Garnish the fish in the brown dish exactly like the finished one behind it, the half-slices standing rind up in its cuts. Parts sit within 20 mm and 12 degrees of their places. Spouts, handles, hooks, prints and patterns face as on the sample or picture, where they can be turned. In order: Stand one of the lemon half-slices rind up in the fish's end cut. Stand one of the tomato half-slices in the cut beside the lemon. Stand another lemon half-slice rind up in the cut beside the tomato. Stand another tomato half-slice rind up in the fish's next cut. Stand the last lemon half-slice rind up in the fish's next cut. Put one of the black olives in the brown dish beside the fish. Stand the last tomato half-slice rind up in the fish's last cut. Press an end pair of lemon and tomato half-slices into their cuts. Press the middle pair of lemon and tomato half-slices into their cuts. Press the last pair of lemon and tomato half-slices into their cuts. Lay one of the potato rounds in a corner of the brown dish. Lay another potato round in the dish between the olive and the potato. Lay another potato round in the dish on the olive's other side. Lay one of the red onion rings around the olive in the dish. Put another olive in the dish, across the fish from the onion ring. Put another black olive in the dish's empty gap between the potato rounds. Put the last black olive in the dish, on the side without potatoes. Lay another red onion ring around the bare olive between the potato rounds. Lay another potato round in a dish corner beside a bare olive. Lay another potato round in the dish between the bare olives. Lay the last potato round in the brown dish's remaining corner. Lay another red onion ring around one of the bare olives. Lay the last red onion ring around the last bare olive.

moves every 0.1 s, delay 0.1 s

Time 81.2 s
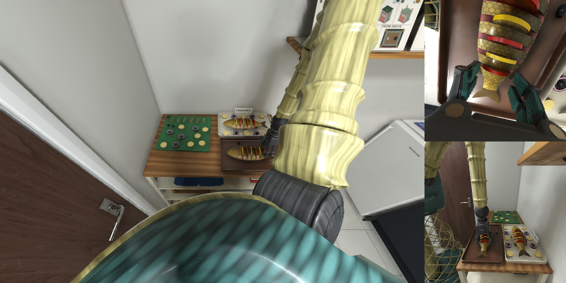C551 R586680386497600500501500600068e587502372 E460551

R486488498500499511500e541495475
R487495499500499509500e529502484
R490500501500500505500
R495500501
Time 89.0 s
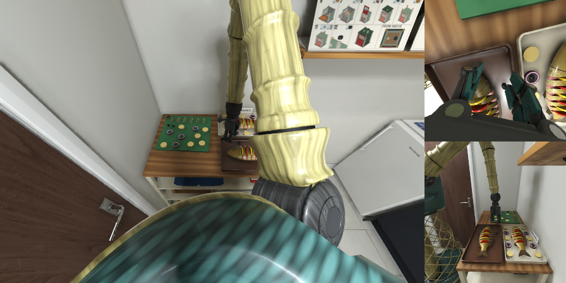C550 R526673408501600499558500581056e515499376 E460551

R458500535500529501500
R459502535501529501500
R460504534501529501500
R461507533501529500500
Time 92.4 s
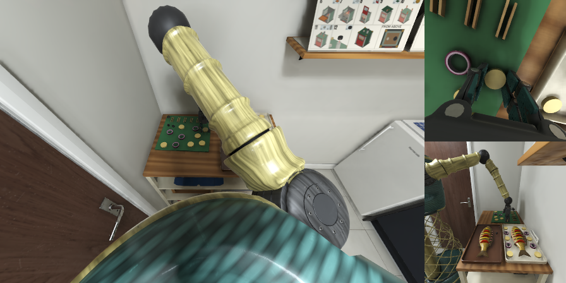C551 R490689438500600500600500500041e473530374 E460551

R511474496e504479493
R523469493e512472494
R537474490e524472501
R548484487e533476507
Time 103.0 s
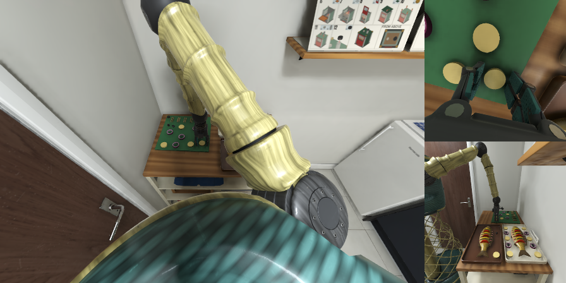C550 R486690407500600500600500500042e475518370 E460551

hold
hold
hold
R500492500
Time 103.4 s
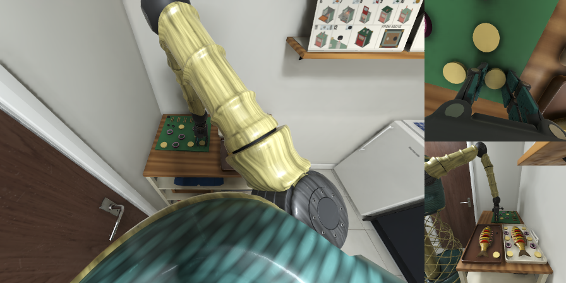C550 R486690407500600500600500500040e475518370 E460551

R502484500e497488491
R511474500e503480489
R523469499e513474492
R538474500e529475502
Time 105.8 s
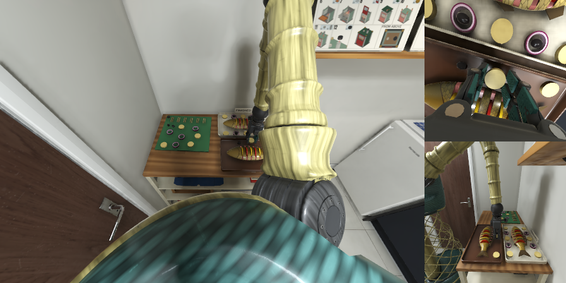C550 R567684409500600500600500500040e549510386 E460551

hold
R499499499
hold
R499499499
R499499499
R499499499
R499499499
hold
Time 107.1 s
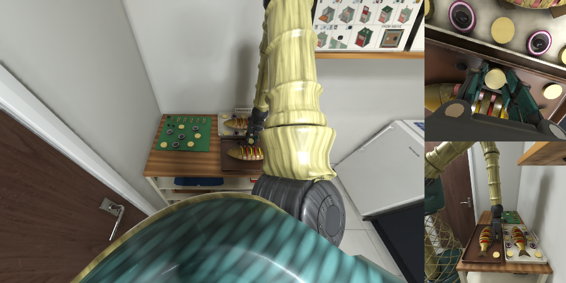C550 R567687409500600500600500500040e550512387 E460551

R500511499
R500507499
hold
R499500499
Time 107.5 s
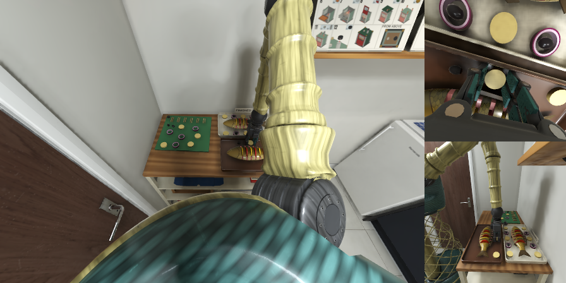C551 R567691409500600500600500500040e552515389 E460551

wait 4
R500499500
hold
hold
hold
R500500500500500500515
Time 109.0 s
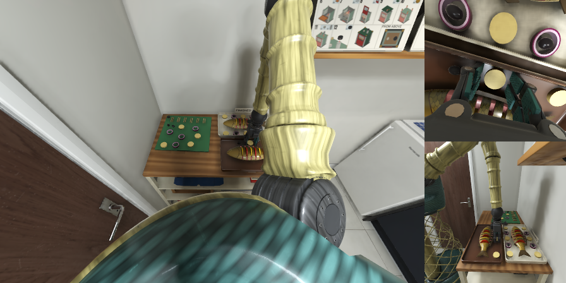C551 R567691409500600500600500500055e552516389 E460551

R498484499
R493476501
R485474503
R468482509
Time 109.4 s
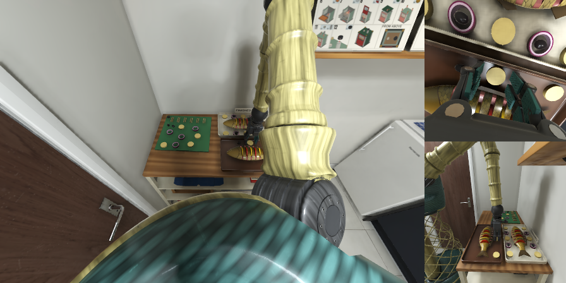C550 R565684409500600500600500500056e545508385 E460551

R454493514e445498498
R447500516e440505499
R447501516e443507497
R448499515e446507494
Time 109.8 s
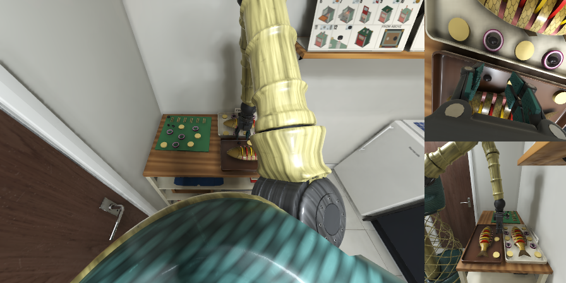C551 R546681415500600500600500500056e522509384 E460550

R448498515e447507492
R448499515e449508490
R447500516e450510488
R447500515e452511486
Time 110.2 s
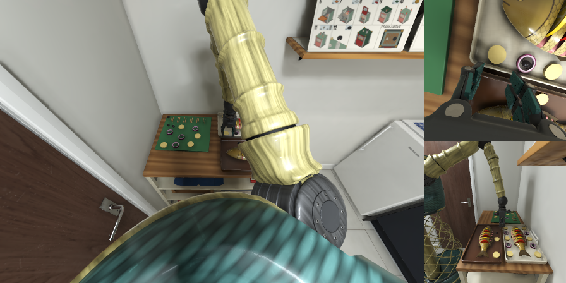C550 R526681421500600500600500500056e503512381 E460550

R447499515e454511485
R448499515e456513484
R448499516e459514484
R448499516e461515483
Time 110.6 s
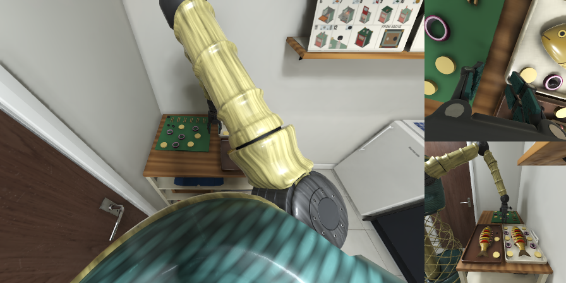C550 R500681429501600500600499500055e477519372 E460550

R448499516e464516484
R448499515e467517484
R449499515e470518485
R448500516e472520486
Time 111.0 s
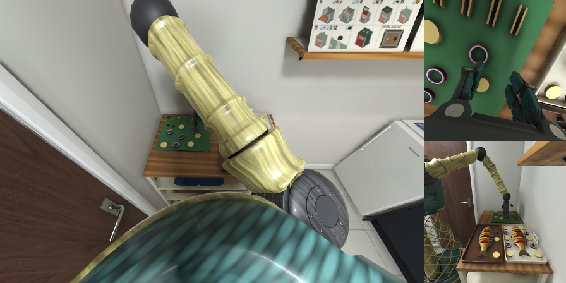C550 R478681435501600500600499500056e462527365 E460550

R448500516e475520487
R449501515e478521489
R453502514e481522491
R462505511e486520494
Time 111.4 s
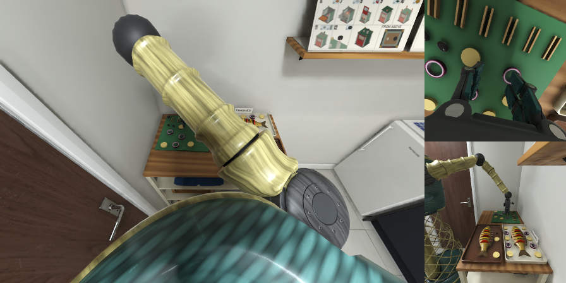C550 R456682442501600500600499500056e452537359 E460551

R473507508e492516498
R485508504e497512502
R495507502e500506502
R500505500e500504502
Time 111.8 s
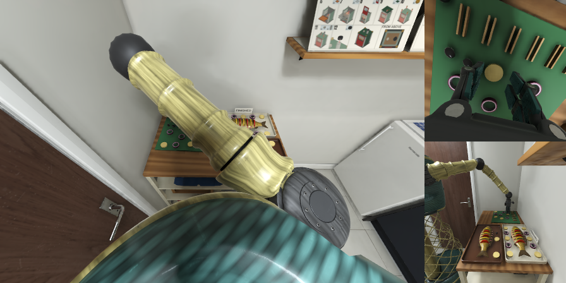C550 R446685445501600500600499500056e449543359 E460551

R500502500e500501500
hold
hold
hold
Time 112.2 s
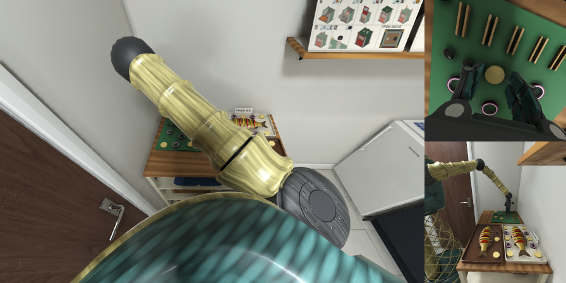C550 R446686445500600500600500500056e449543359 E460551

hold
hold
hold
R501500500
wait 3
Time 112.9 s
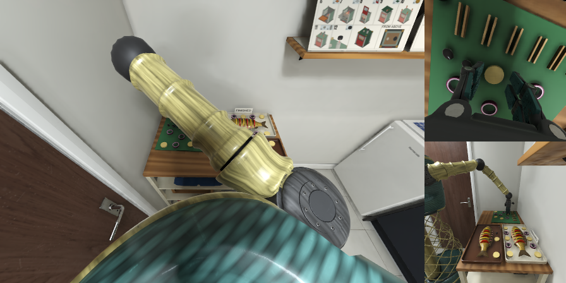C550 R446686445500600500600500500056e449543359 E460551

R499502499
R499505499
R499508499
R500509500
R500508500
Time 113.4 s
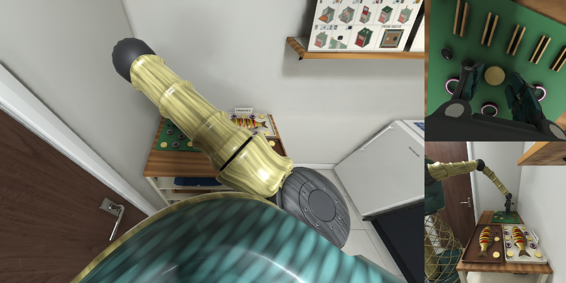C550 R445688445500600500600500500055e449545360 E460551

R500505500
hold
R500500499
hold
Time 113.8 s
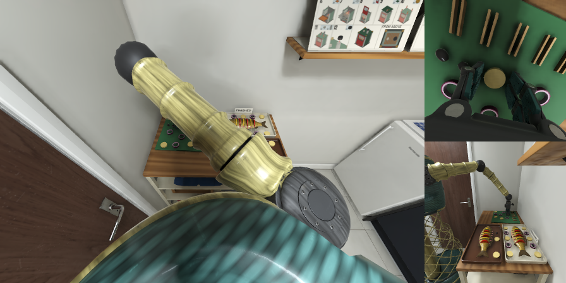C550 R446690445500600500600500500056e450546361 E460551

hold
R500500500500500501483
hold
R500499500500500500500
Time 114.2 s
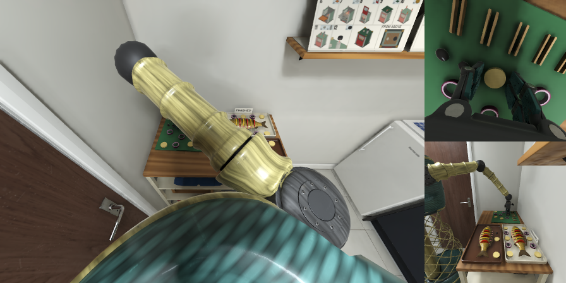C550 R446690445500600500600500500046e450546361 E460551

hold
hold
hold
hold
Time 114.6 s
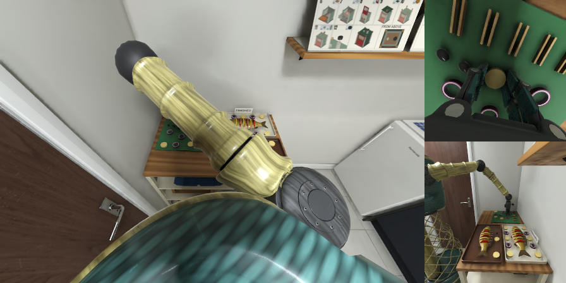C550 R445690445500600500600500500040e450546361 E460551

R501493500
R503486498
R514481493e502480495
R528481487e506474496
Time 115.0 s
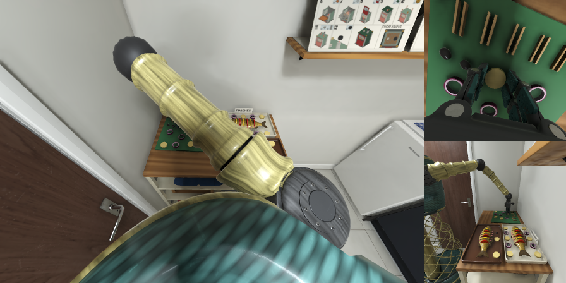C551 R448686444500600500600500500040e451541360 E460551

R539484483
R545490480
R548494479
R548496478e523476509
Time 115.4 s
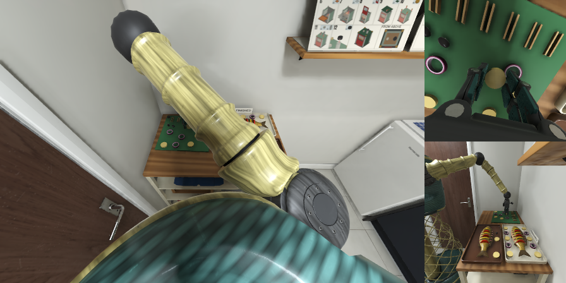C550 R466681436499600501600501500040e458528362 E460551

R548497478e524479510
R548499478
R548499479
R548500479
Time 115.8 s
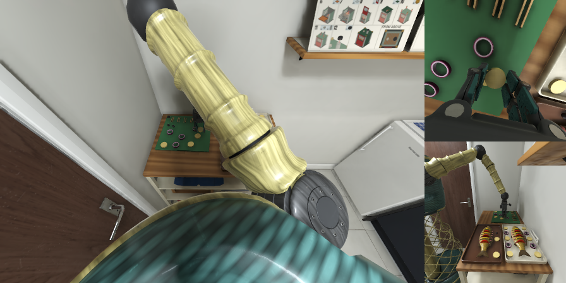C550 R485680428499600500600501500040e468521366 E460551

R548500479e535484514
R548500478e538486514
R548501478e543487516
R548502479e548488517
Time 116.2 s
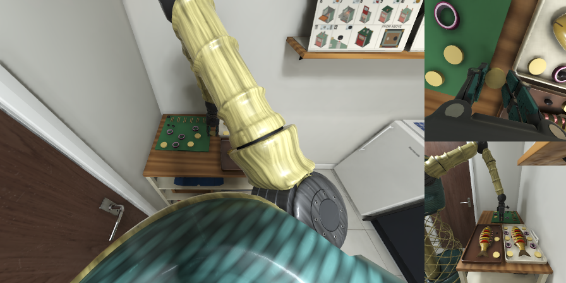C550 R508680418499600500600501500040e490511375 E460551

R546503480e549491516
R543504481e549493514
R534505485500500499500e541497511
R524505488
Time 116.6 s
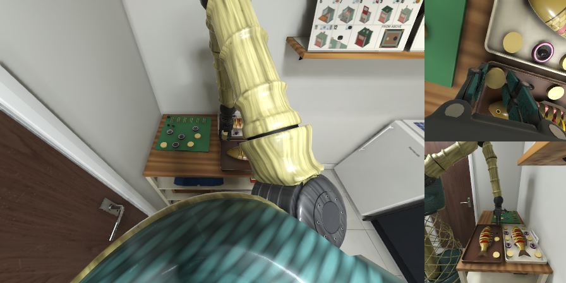C550 R526682410499600500600501500040e511508381 E460550

R513505493
R505505497
hold
R500502500
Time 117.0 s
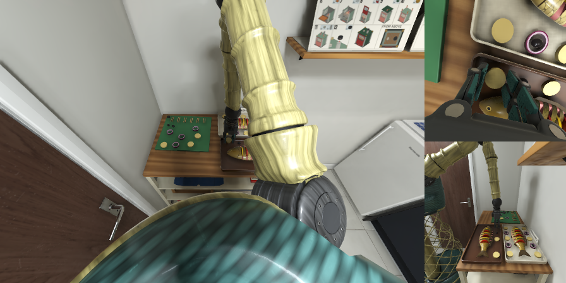C551 R530684408500600500600500500040e517509383 E460551

hold
hold
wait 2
R499499499
R499499499
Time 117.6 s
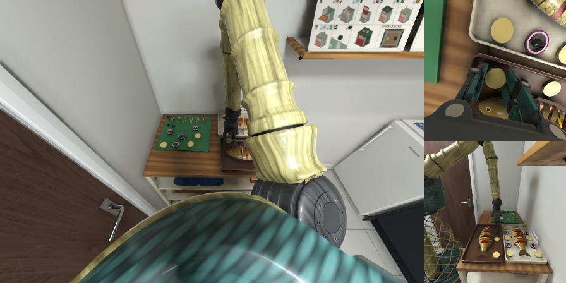C550 R530684408500600500600500500040e517509383 E460551

hold
hold
R499504500
R499508500
R499512500
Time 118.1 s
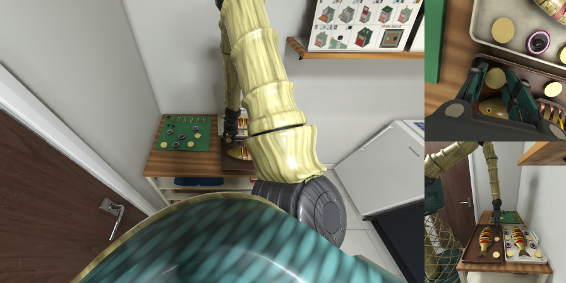C550 R530686408500600500600500500040e517511384 E460551

R500514500
R500512500
R500507500
hold
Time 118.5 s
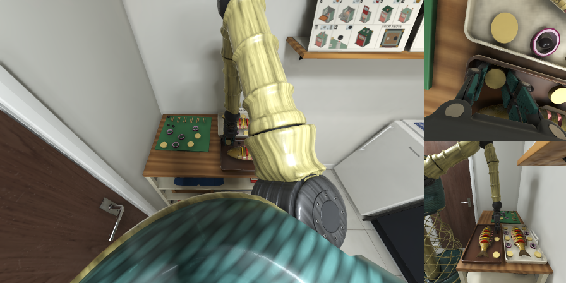C551 R530691408500600500600500500040e520515387 E460550

R499500499
hold
hold
R500500499500500500516
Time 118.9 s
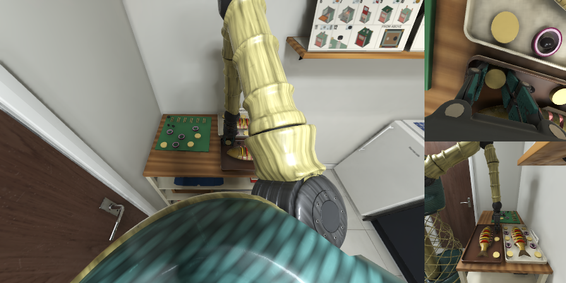C550 R530691408500600500600500500040e520515387 E460551

hold
hold
hold
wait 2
R500492500
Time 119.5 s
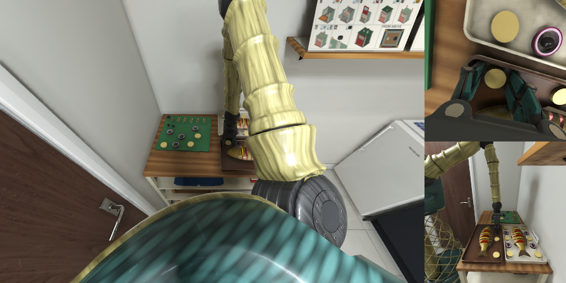C550 R530691408500600500600500500056e520515387 E460551

R498484500
R492476501
R483474503
R466482507
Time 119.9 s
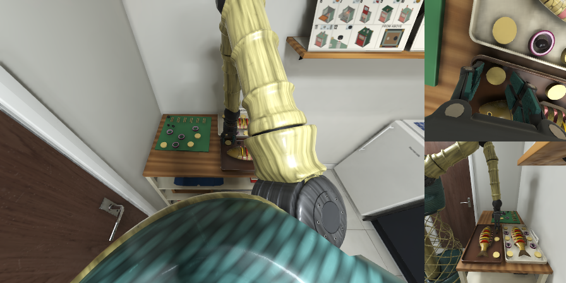C551 R527684409500600500600500500056e512508381 E460550

R452494511
R445500513e436511481
R444500512e438513479
R445499512e445513478
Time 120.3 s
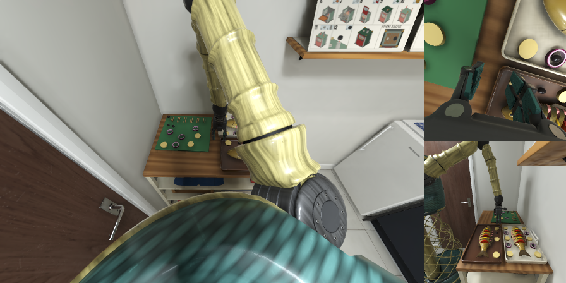C551 R507681414500600500600500500056e487511372 E460551

R446499512e451514478
R447500512e455515478
R446500513e458516478
R446500513e462516478
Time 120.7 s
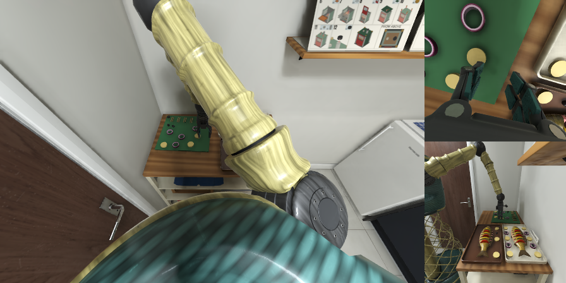C550 R484681419500600500600500500056e465518363 E460551

R445499512e465518479
R446499512e468519480
R446499512e471519481
R446500512e474521483
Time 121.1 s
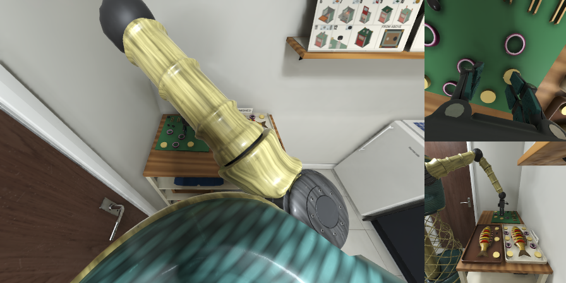C550 R460681424501600500600499500056e451527353 E460551

R446500513e477522485
R447500512e486517492
R450502511e493515499
R459504510e494516500
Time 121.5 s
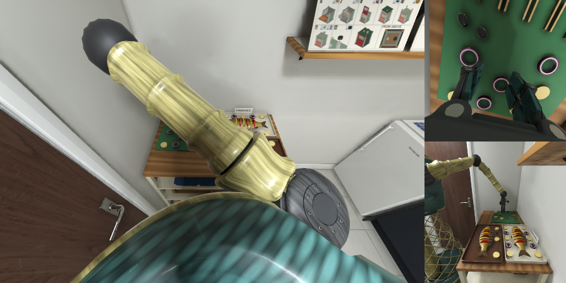C550 R437681430501600500600499500056e444535349 E460551

R471508507500500501500e493518500
R483508504
R493507501
R499504500
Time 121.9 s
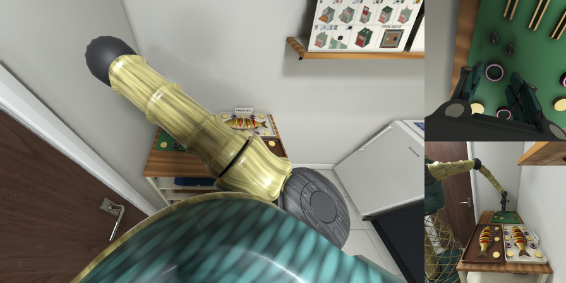C550 R426685432501600500600499500056e441542349 E460550

R501502500
hold
hold
R500500500
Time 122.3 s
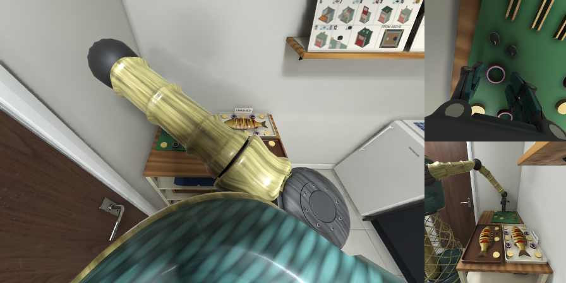C550 R426686432500600500600500500056e441542349 E460551

hold
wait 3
R501500499
hold
hold
